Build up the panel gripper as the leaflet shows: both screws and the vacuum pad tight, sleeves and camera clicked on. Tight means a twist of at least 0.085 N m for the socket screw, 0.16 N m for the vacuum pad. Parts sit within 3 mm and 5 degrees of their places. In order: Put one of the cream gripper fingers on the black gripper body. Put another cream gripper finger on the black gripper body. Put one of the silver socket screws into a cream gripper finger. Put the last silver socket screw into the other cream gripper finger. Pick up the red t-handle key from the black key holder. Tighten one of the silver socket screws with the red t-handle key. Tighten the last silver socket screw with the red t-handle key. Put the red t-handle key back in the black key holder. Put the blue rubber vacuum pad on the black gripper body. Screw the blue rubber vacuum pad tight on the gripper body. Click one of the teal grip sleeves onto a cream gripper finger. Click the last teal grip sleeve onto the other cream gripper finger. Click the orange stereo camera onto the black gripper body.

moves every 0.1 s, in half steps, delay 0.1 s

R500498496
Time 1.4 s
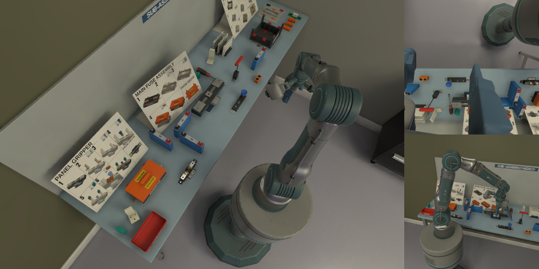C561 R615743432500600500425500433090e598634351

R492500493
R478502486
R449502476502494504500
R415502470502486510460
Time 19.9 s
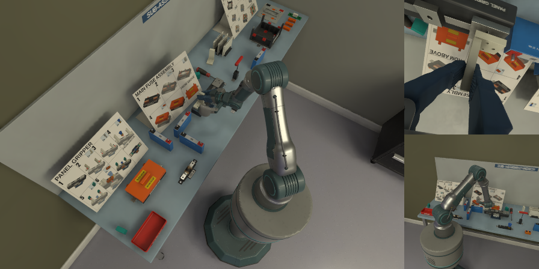C561 R511788468429554544447500415013e569667401

R502500495
R501504497
R499506498
R499510498
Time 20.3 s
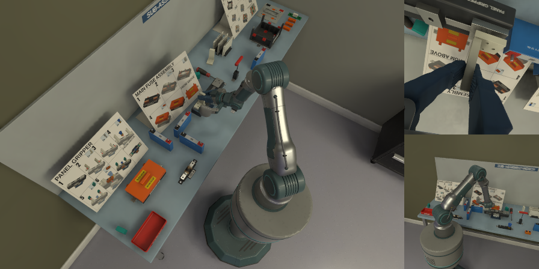C561 R512789468429554544447500415013e569667402

R499514498
R499498498
hold
hold
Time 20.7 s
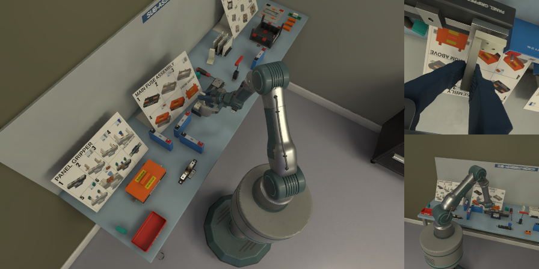C561 R512789468428554544447499415013e569667402

hold
hold
hold
hold
R500496496499500498500
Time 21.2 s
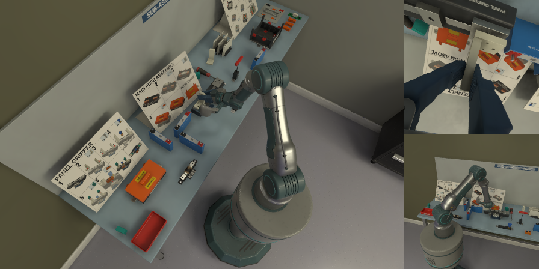C561 R512789468429554545447500415013e569667402

R500494496
R497494495
R496496495
R496498497
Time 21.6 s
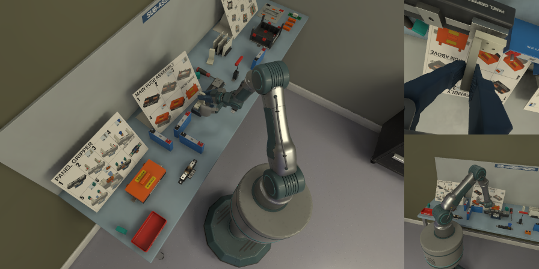C561 R512788468429555544447500415013e569667401

R498502496
R500504496
R500506496
R500510496
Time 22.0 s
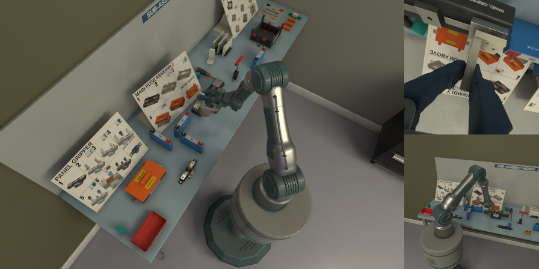C561 R512789468429554544447500415013e569667401

R500514496
R499498498500500500500
hold
hold
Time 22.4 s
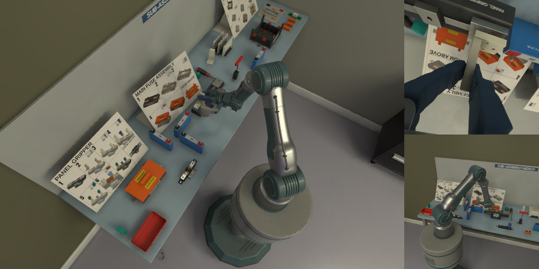C561 R512789468429554544447500415013e569667401

hold
hold
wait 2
R500496496
R500494496
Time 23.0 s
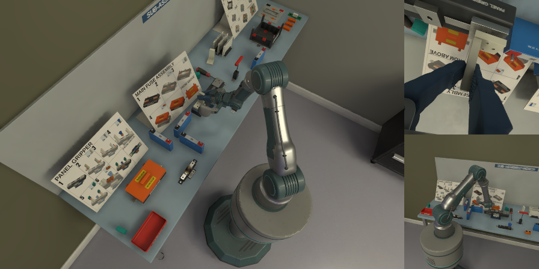C561 R511789468429554545447500415013e569667401

R502494499
R504494503
R504498503
R500502500
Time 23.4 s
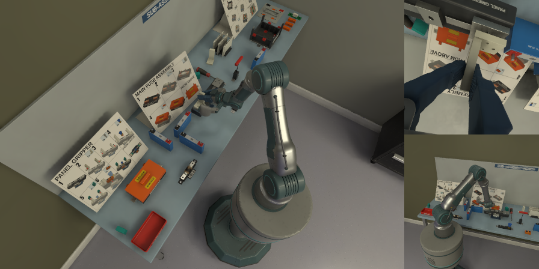C561 R512788469429554544447500415013e569667401

R499504498
R498504496
R500506496
R500506496
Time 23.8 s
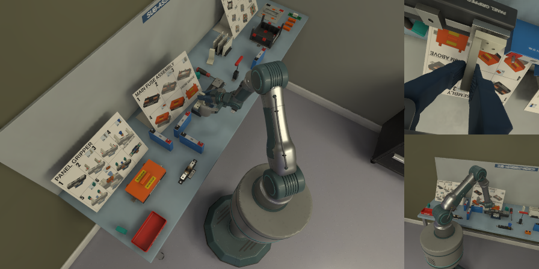C561 R512790469429554544447500415013e569668402

R501506497
R501506497
hold
hold
